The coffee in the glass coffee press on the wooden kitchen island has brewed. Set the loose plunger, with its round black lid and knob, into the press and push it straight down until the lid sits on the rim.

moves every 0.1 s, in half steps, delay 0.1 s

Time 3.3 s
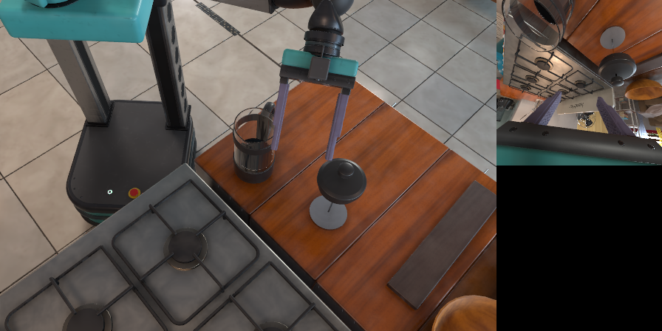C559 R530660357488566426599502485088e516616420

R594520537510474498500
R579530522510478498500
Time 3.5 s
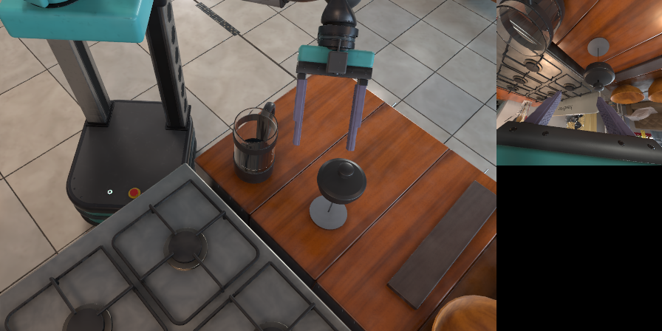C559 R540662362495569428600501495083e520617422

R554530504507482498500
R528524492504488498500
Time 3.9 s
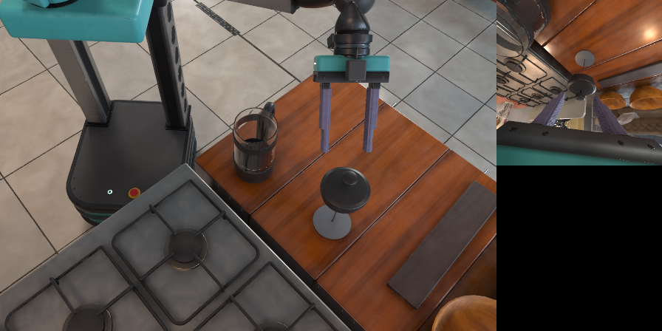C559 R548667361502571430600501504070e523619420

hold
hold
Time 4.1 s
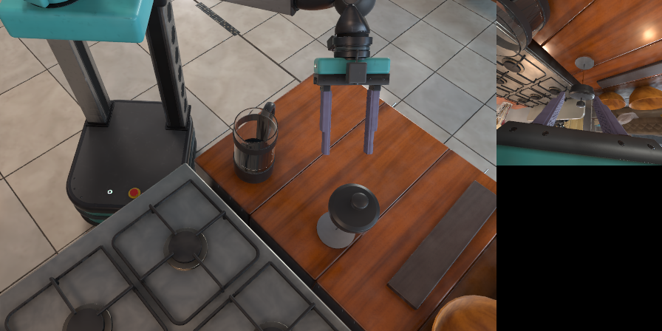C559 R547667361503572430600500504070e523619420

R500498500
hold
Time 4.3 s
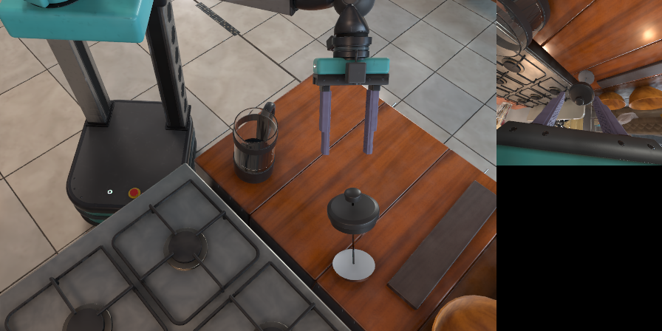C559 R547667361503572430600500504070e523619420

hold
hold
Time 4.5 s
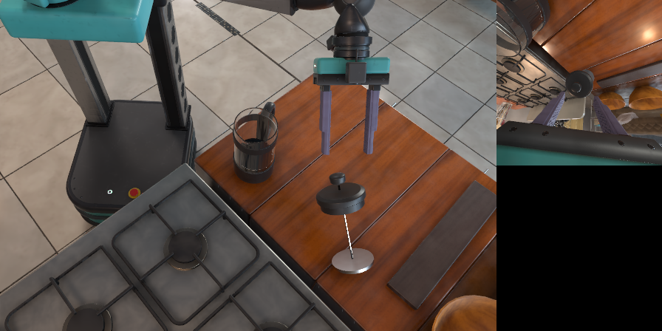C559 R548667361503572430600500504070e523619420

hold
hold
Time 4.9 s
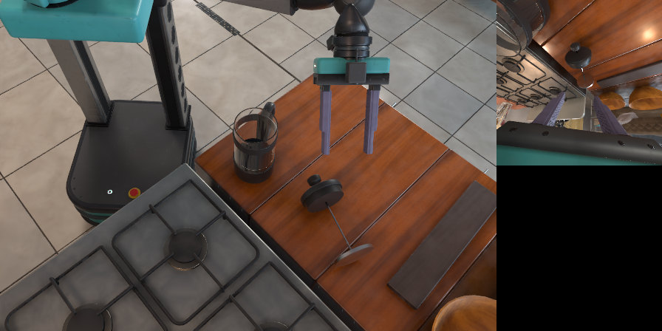C559 R548667361503572430600500504070e523619420

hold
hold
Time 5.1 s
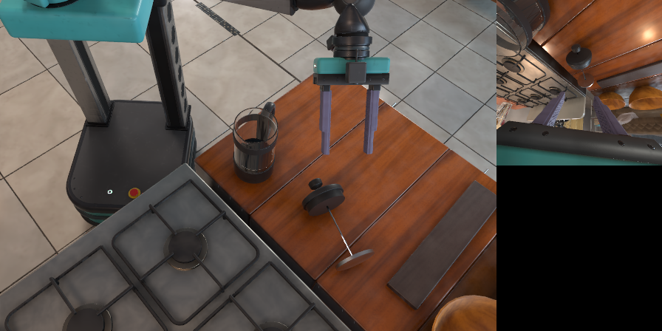C559 R548667361503572430600500504070e523619420

hold
R494502500504498501500
R488506498510496503500
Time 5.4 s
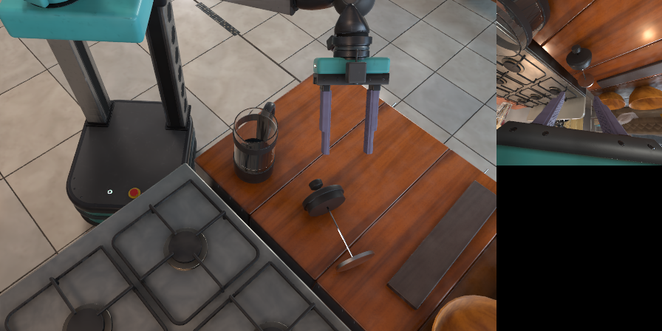C559 R547667361503572430600500504070e523619420

R478512498520492504500
R473522498529488506500
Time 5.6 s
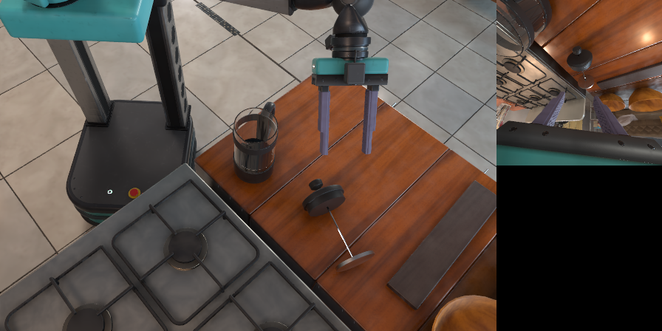C559 R546668361503575434600501506070e520617416

R474530499533486507500
R480538502535488508500
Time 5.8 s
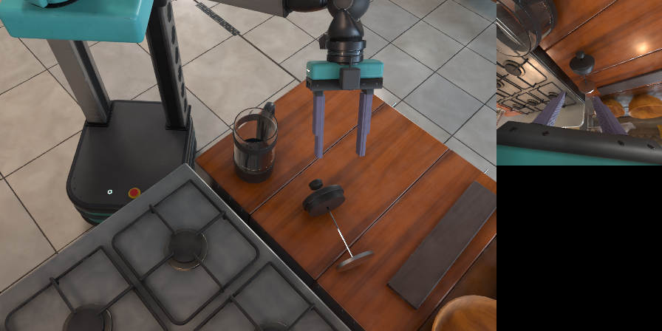C559 R544669361504580440600502510070e519616414

R489542507535488508500
R495542509535486508500
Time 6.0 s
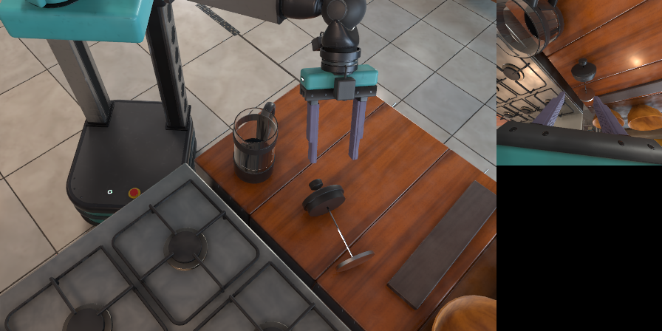C559 R541674361504589454599503516070e517616404

R498542509535486508500
R498542509536486507500
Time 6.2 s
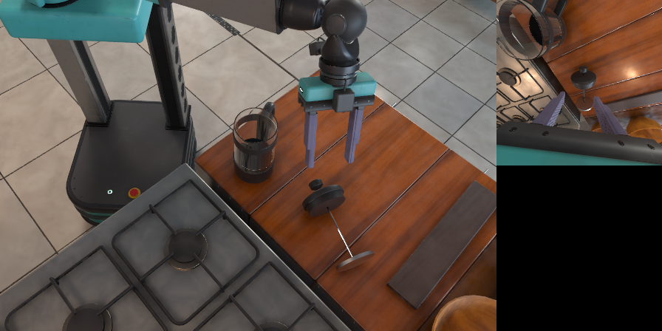C559 R541679362504594465598504521070e517617398

R498542509535488505500
R498540512533488507500
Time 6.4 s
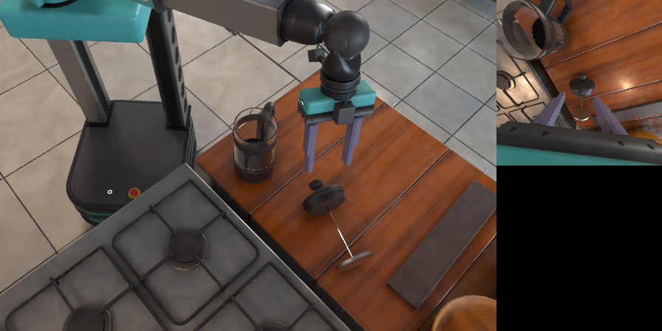C559 R541683363503597478596503526070e518618391

R498538512535488508500
R498538512533488507500
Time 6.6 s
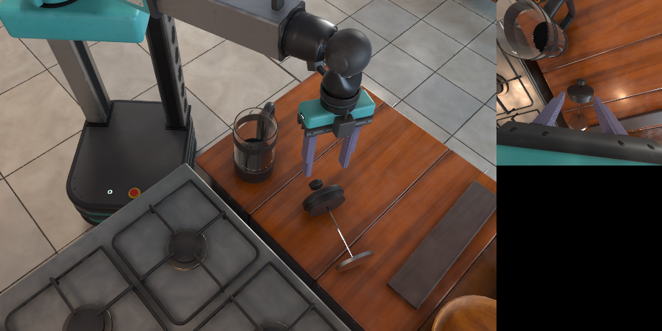C559 R540687364501599490595502531070e520621384

R498540506525490505500
R498538506513494503500
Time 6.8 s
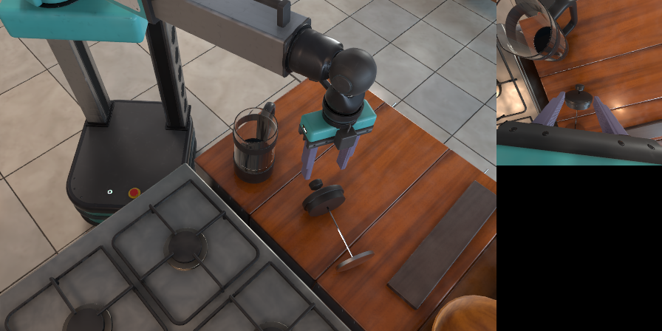C559 R540692365499600501594500535070e521624379

R499534504506498502500
R499528502
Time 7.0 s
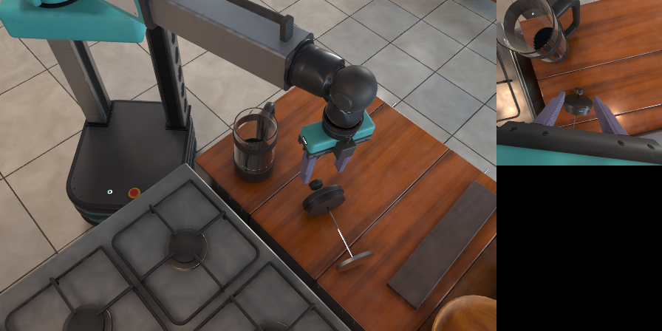C559 R540696366498600505593500537070e522628377

R500520500
R500512500
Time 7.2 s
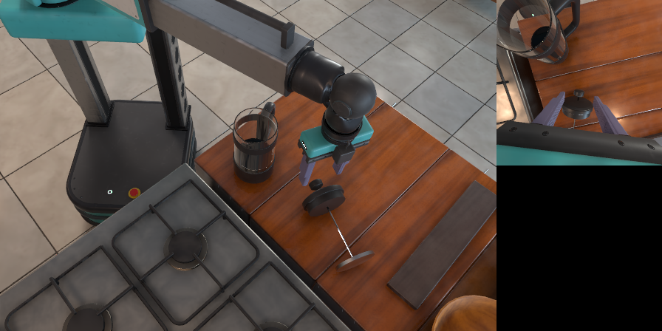C559 R540698366498600505593500537070e522630377

hold
hold
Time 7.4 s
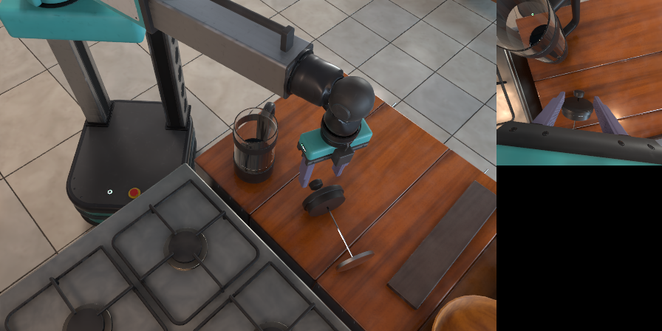C559 R540699366498600505593500537070e522630377

hold
R499510502
R499522502
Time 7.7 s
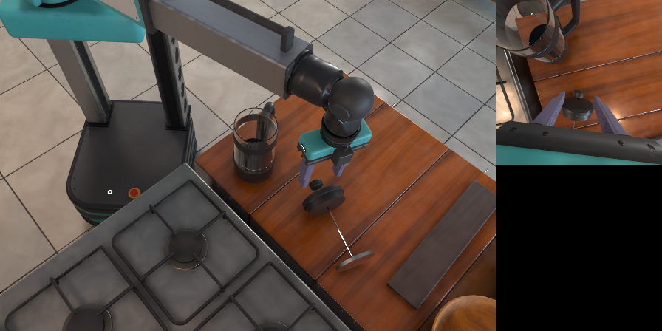C559 R540700366498600505593500537070e521631377

R499538502
R499546502
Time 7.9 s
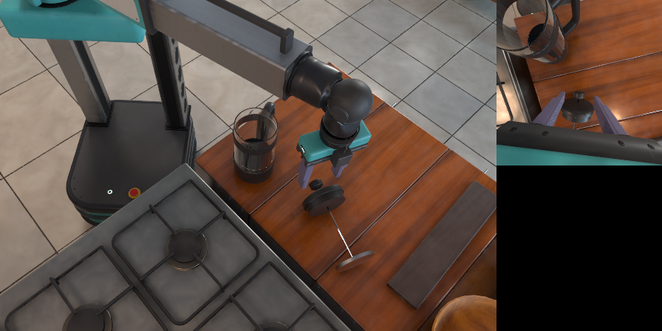C559 R540702366498600505593500536070e521632378

R499544502
R499538502
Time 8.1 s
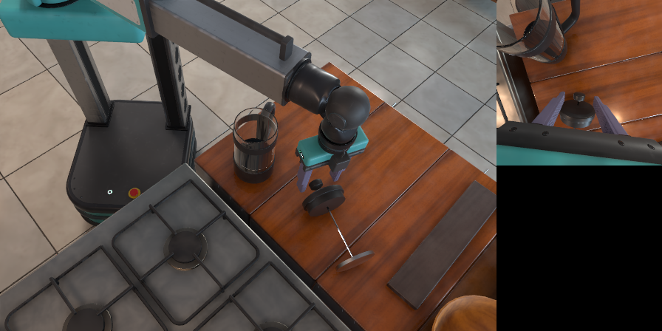C559 R540706366498600505593500536070e521636378

R502528501
R502518501
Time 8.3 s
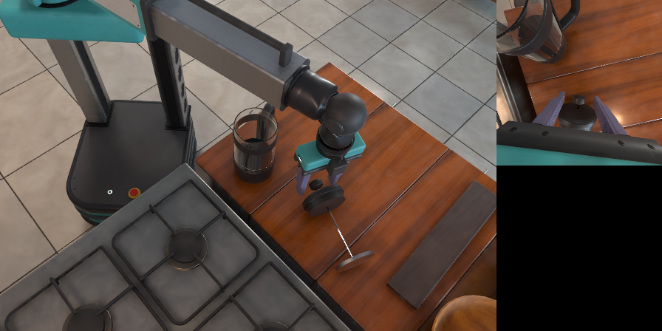C559 R540711367498600505593500536070e521641378

hold
hold
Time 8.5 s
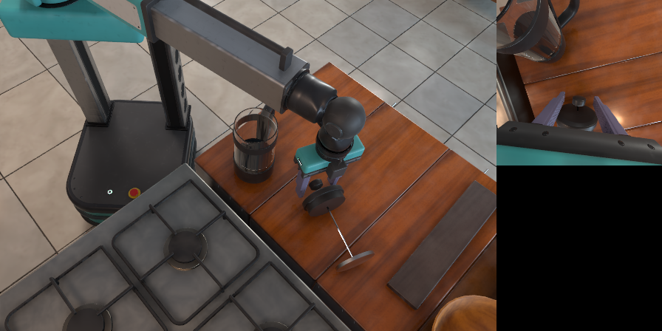C559 R540713367498600505593500536070e521642378

R498500499500500500493
hold
hold
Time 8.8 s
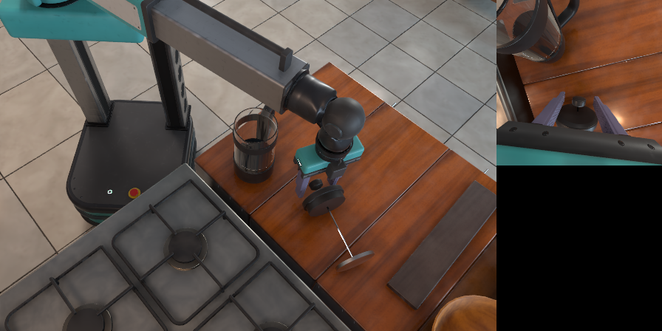C559 R540713367498600505593500536070e521642378

hold
R500500500500500500493
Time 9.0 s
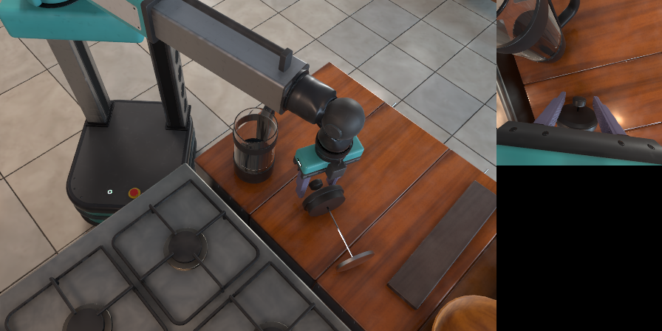C559 R540713367498600505593500536063e521642378

hold
R500500500500500500493
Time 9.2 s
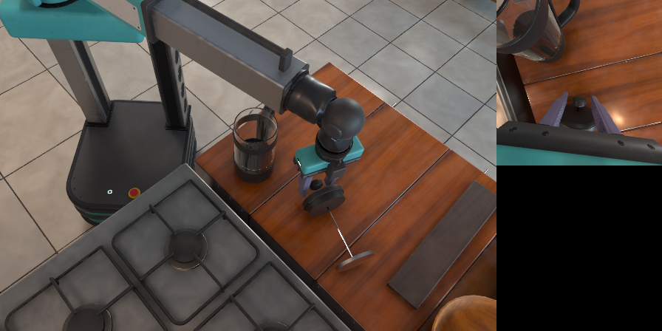C559 R540713367498600505593500537056e521642378

hold
R500500500500500500493
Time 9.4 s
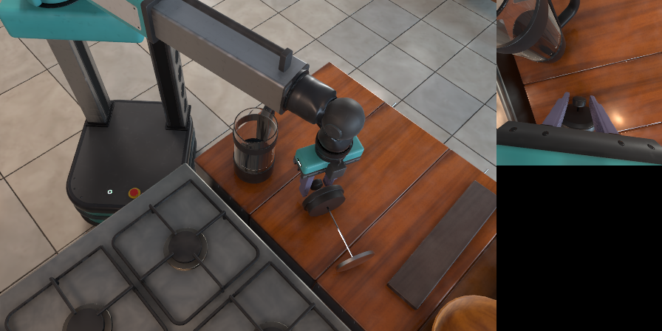C559 R540713367498600505593500537049e521642378

hold
R500500500500500500493
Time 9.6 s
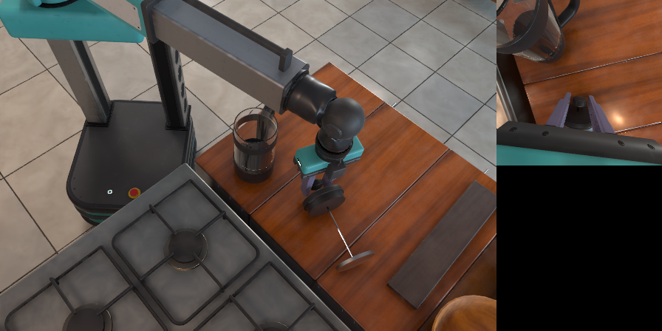C559 R540713367498600505593500537042e521642378

hold
R500498500500500500493
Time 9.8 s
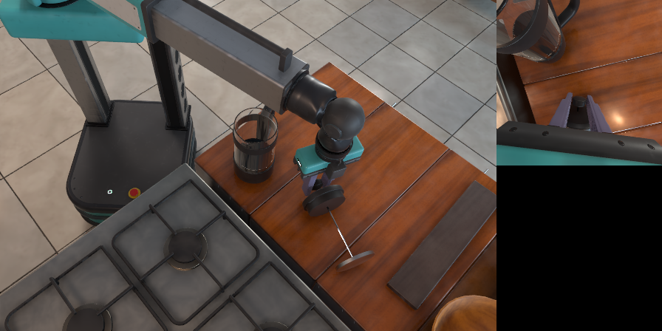C559 R540713367498600505593500537036e521642378

hold
R500500500500500500493
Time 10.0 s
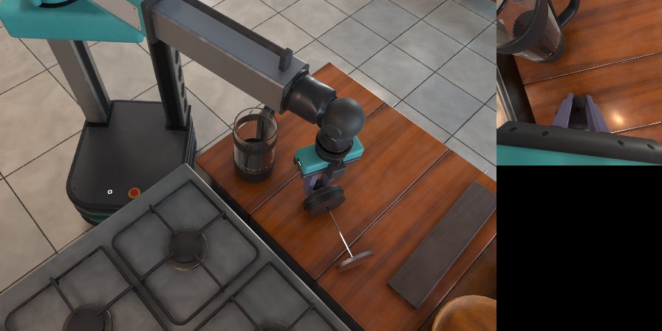C559 R540713367498600505593500537031e521642378

hold
R500500500500500500493
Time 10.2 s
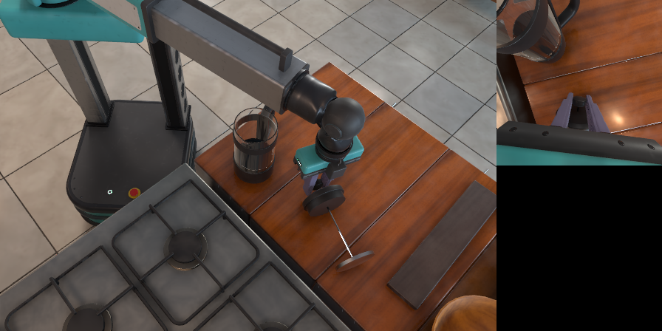C559 R540713367498600505593500536031e521642378

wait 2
R500490500
R500476500
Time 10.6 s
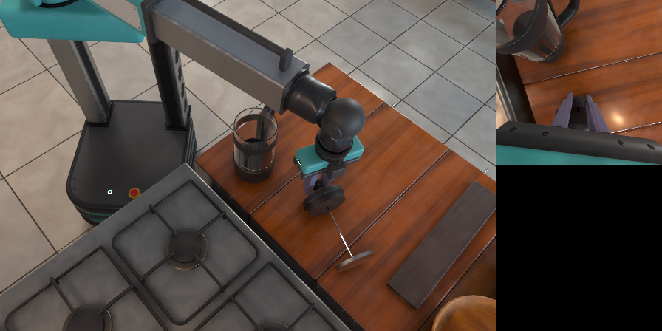C559 R540713367498600505593500537031e521642378

R500454500
R500434500
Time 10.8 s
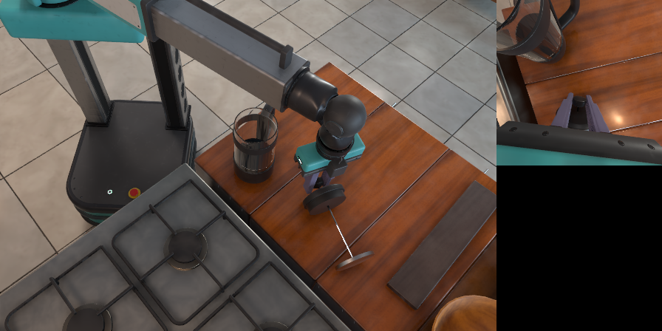C559 R540708367498600505593500537031e521638378

R500424500
R498426499
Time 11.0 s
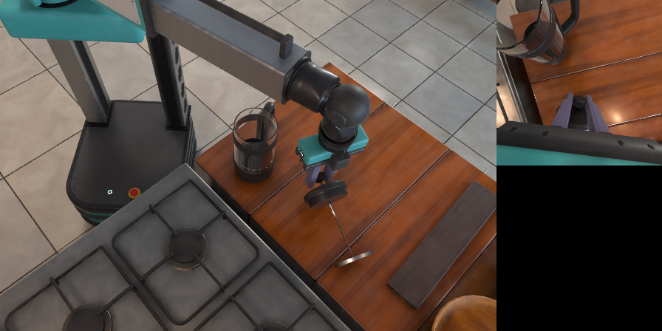C559 R540701367498600505593500536031e521631378

R500426500
R500426500503504500500
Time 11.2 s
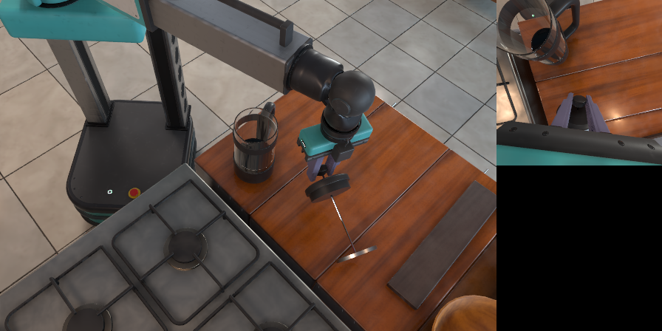C559 R540695367498600505593500536031e521628378

R500426503510516498500
R503426503515528494500
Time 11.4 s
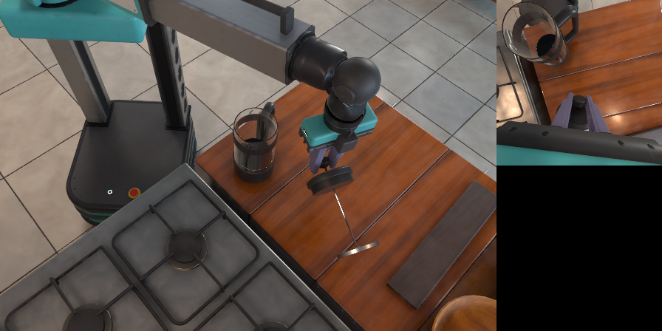C559 R540685367499600508595498532031e521618376

R503426503519532493500
R503426505519532493500
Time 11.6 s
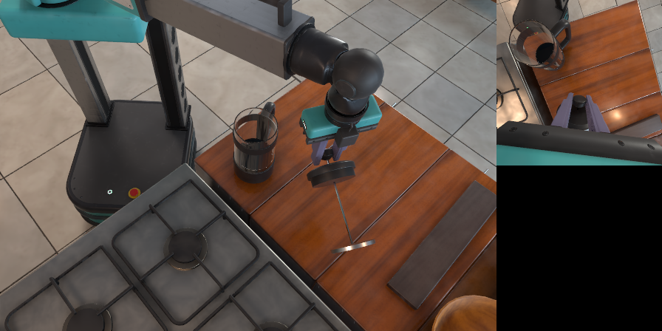C559 R540678367503599515598494520031e519612373

R503426505519534493500
R503426505519534493500
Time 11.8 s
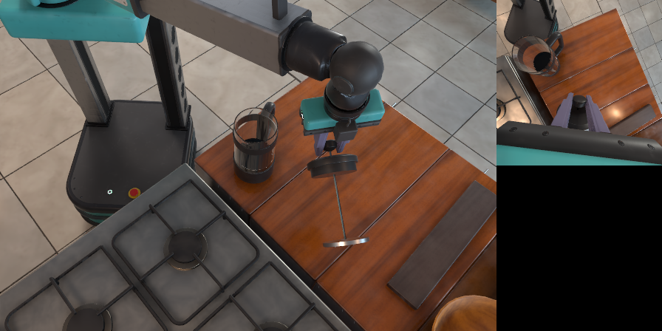C559 R541670368508598521599491508031e516606369

R505424504519534493500
R505424504519534493500
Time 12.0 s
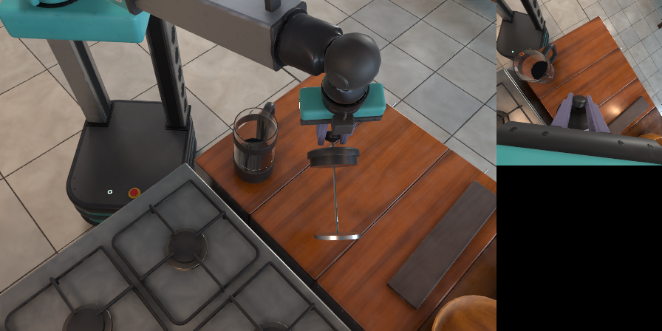C559 R541662369513596526599488495031e513600366

R505424504519534493500
R505424504519532493500
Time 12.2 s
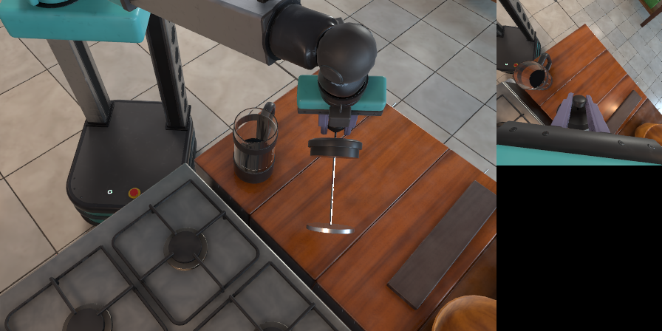C559 R542654369519593531597486481031e510595364

R504424501519532493500
R504424501519534493500
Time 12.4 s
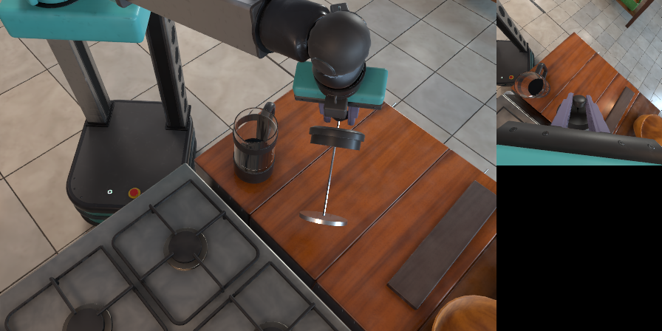C559 R542646369526590535594485469031e507589362

R503426503519534493500
R499426504519534493500
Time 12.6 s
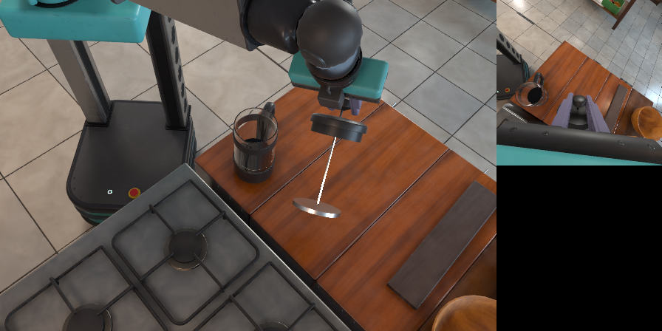C559 R542640369531588537590485459031e505587361

R487432510519534493500
R470442517519532493500
